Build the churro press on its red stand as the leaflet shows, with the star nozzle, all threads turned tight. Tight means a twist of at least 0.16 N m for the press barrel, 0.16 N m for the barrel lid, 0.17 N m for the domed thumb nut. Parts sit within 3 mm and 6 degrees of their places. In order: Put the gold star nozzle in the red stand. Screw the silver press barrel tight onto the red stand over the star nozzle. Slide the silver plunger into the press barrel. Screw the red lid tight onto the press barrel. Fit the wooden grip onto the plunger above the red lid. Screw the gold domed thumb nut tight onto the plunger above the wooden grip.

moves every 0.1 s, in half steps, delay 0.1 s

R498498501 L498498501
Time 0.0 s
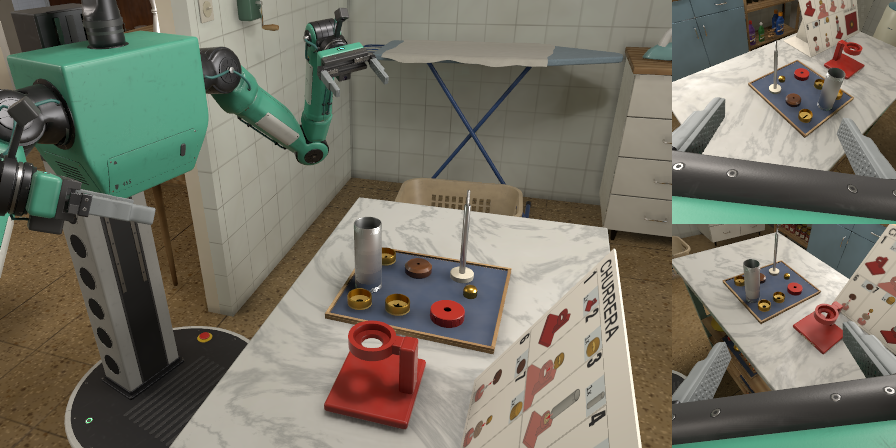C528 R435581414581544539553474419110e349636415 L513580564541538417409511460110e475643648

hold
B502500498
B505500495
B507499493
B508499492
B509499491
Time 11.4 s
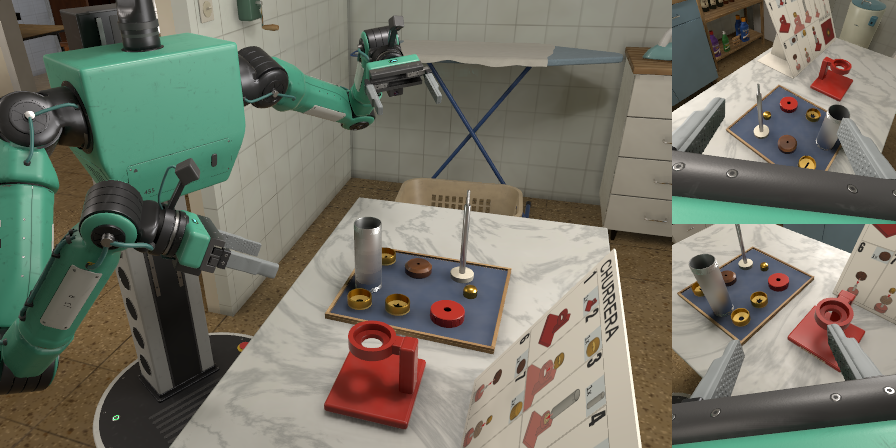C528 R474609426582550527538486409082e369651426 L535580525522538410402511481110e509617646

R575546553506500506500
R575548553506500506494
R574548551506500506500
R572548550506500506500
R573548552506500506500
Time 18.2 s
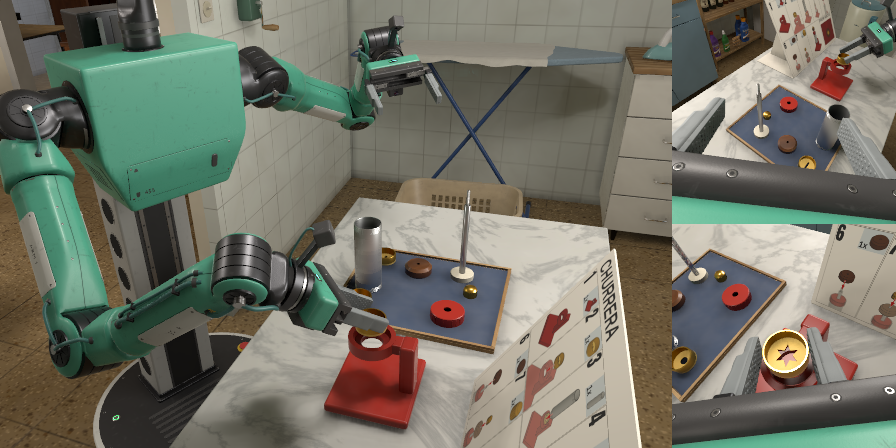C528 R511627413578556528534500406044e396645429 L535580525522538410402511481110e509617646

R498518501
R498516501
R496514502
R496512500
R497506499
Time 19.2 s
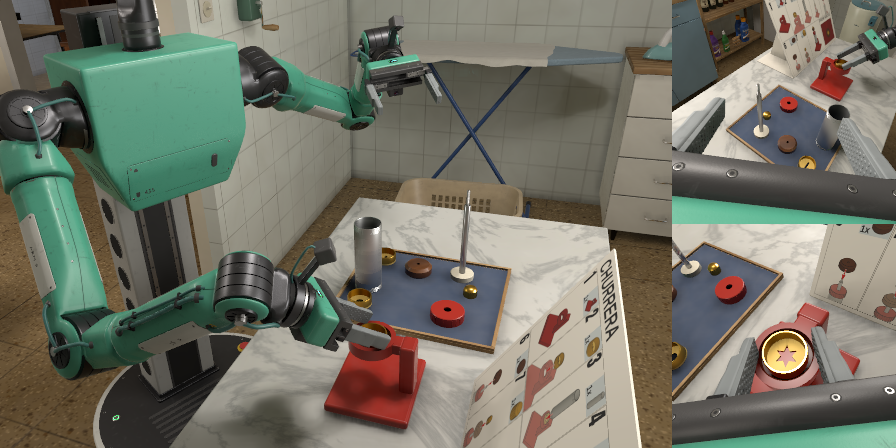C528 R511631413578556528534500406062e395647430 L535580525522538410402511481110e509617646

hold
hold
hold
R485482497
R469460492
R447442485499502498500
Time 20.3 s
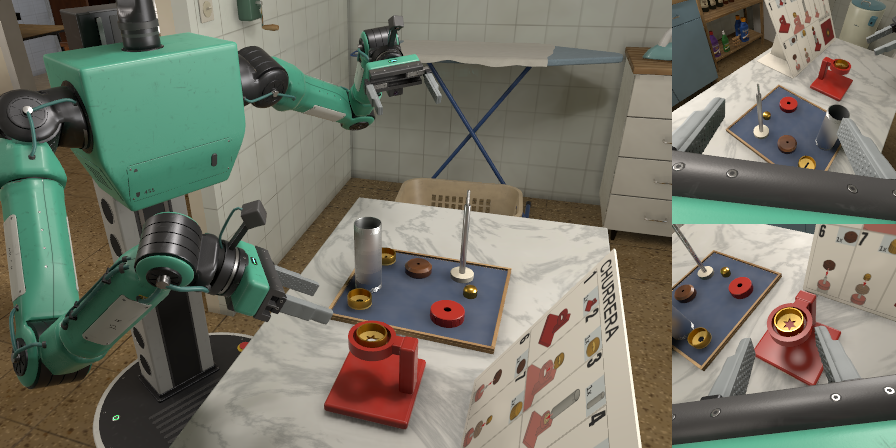C528 R490614408580555523528499404059e383645424 L534580525522538410402511481110e509617646

R411454481501506497500
R415458481501506497500
R428466484502504499500
R446474488502502499500
R470486495
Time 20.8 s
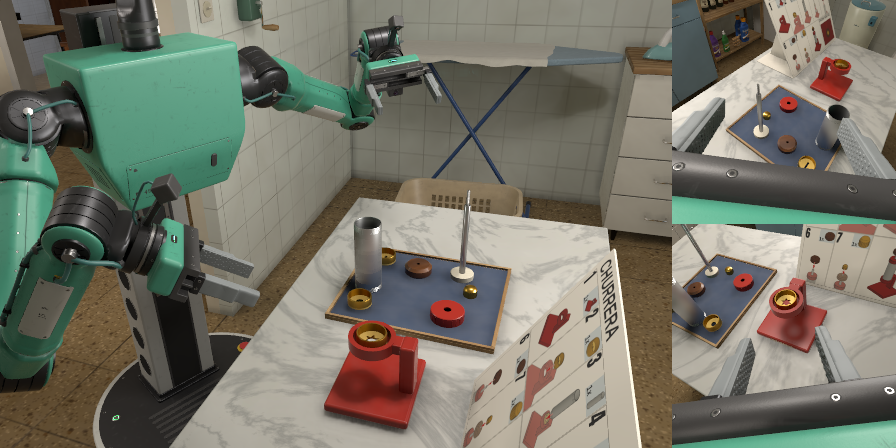C528 R468603403583553519523500403059e369644419 L534580525522538410402511481110e509617646

hold
hold
hold
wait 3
L497500499499500503500
L498500496500500504500e506502494
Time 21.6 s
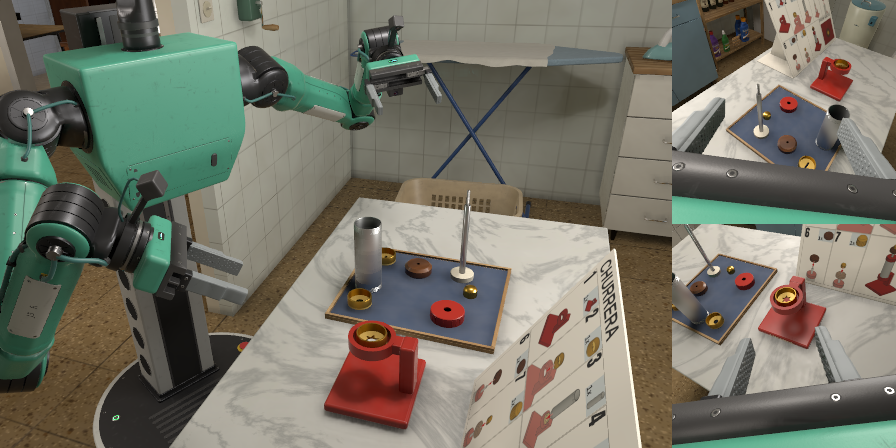C528 R467602403583553519523500403059e368644419 L535580525522538410402511481110e509617646

L496502493499502507500e511504490
L497502490498502510500e511504487
L498504488499502512500e513506486
L497504486499504512500e516506483
L495506482499504514500e517508480
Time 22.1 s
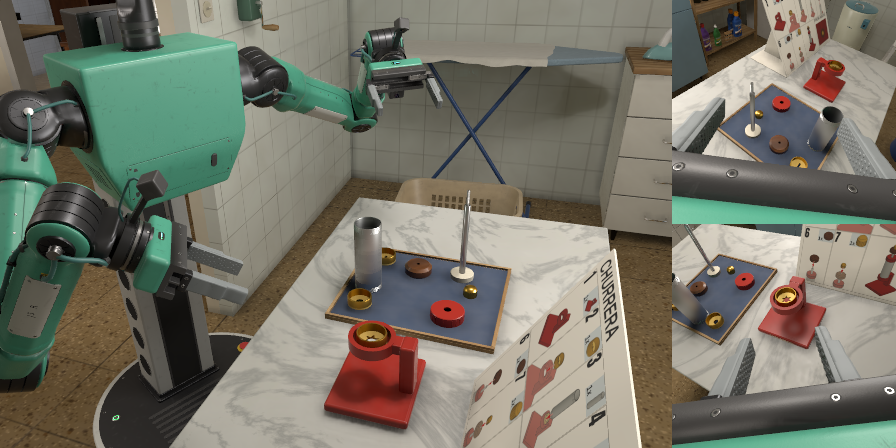C528 R467602403583553519523500403059e368644419 L535581522517539409402502482110e512619642

L493508479500504518500e520510478
L492508477501506520500e524510472
L491508475501506520500e525508471
L490508472502506521500e526506468
L488508468503508523500e529506464
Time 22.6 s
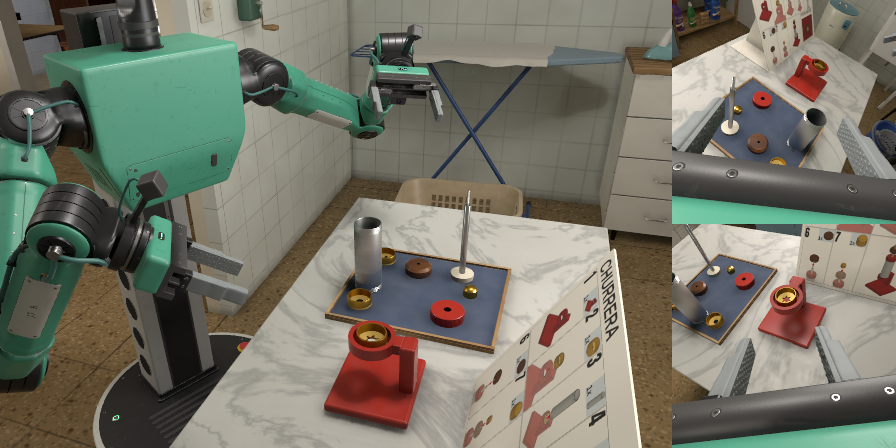C528 R467602403583553519523500403059e368644419 L533584516505541409402485487110e518622635

L487508466503508523500e531502464
L484510465506508524500e531500461
L481510465509510525500e532498458
L480510463510508527500e533498455
L477516460513506529500e533498451
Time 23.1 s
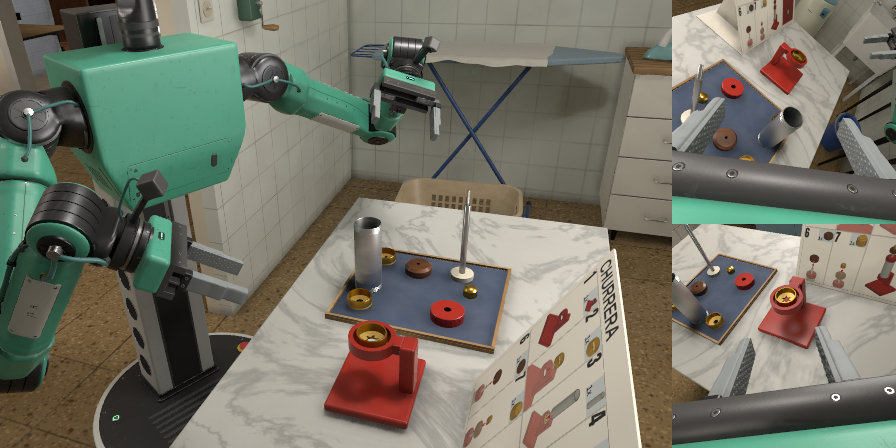C528 R467602403583553519523500403059e368644419 L530587506488546412407463493110e526622624

L474520459519504531500e534500444
L469524458522500534500e533500438
L466528457527498533500e532500436
L464528458529498530500e533494433
L462526459533496528500
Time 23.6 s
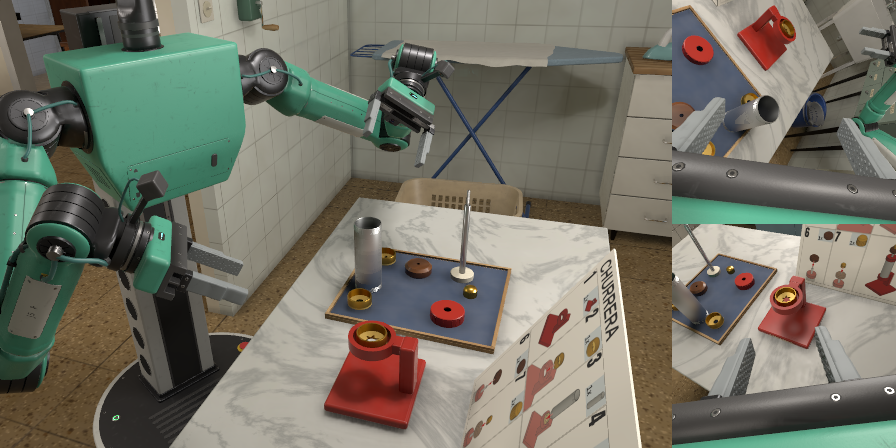C528 R467602403583553519523500403059e368644419 L523594494471556422423439484110e535621608

L462526461535494524500
L461524464535494520500e531478430
L463522468537492514500e531468434
L467520472538490512500e529464435
L471520475538490507500e526460434
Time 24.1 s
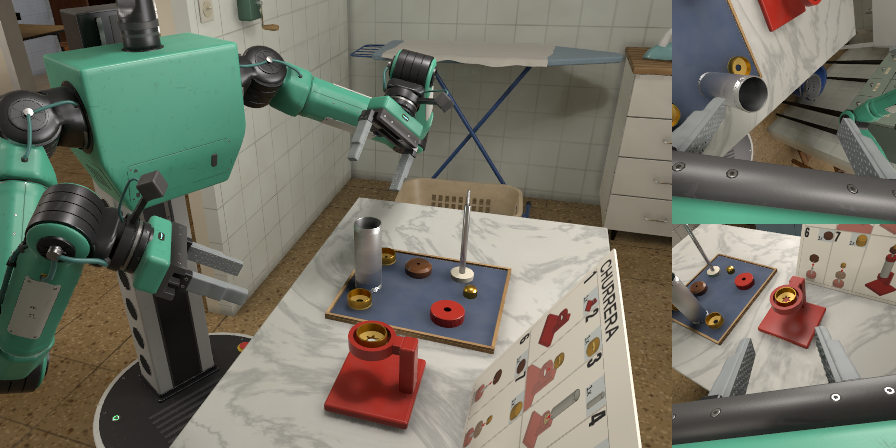C528 R467602403583553519523500403059e368644419 L513602484463573442437435457110e544614589

L474520480538488503500e524458438
L478516484538486498500e521454441
L485514488536484495500e518452445
L490514489532482492500e516450453
L493512495531480490500e513452457
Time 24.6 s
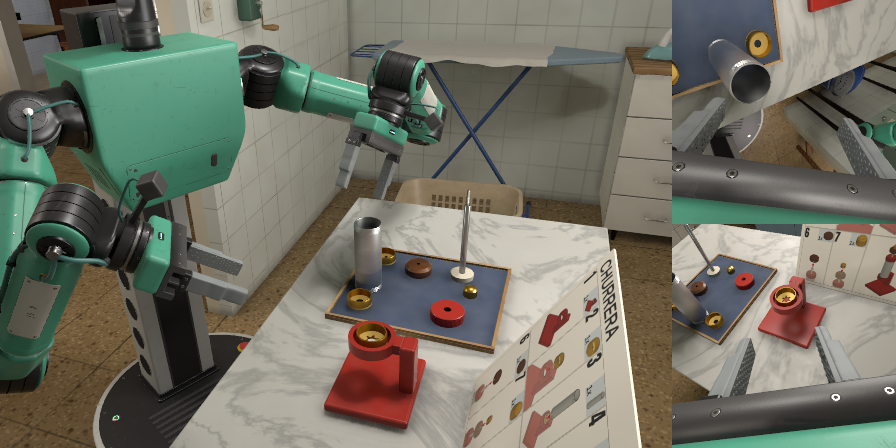C528 R467602403583553519523500403059e368644419 L508607479469589466446454430110e549601574

L499508498530480489500e511448456
L502506499527482486500e508448460
L504504500524482485500e505452463
L508502503521482484500e504452469
L511502503518482486500e502458478
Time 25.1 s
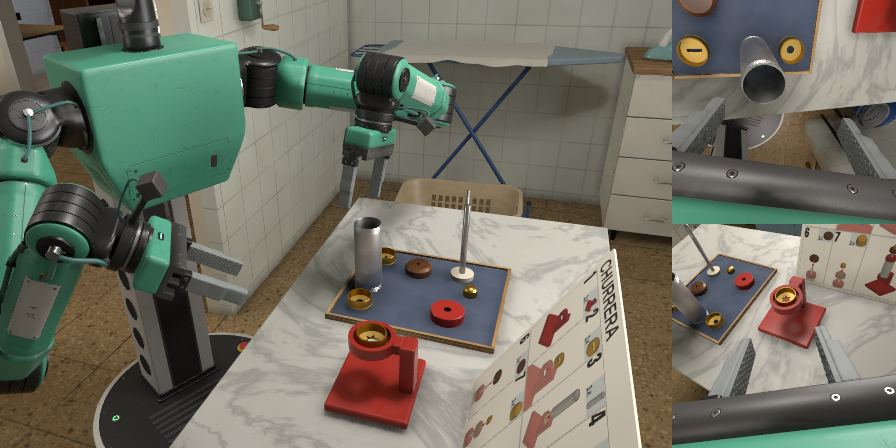C528 R466602403583553519523500403059e368644419 L508610478484598486457481412110e551588565

L509500504516484487500e501464481
L510498506514486488500e500470478
L509498504510486488500e500476482
Re501498497 L508496503508488489500e501476488
L506496503505492493500
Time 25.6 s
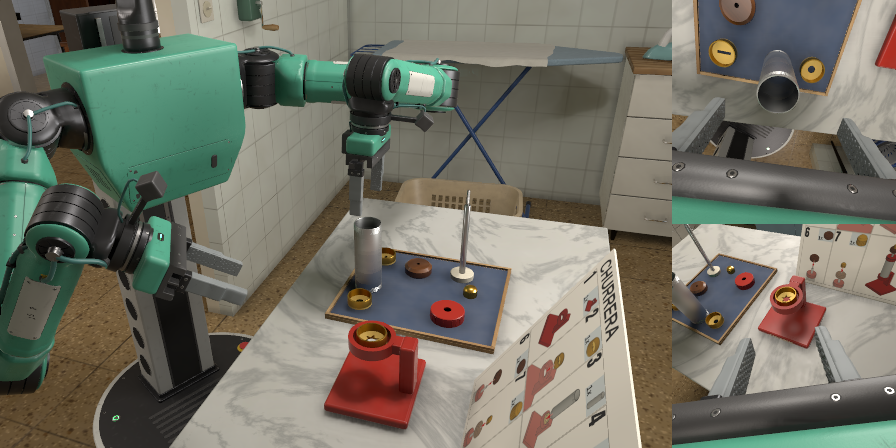C528 R467602403583553519523500403059e368645419 L511610479497600497469497405110e551579560

L503496505504496495500
L500500504
hold
hold
hold
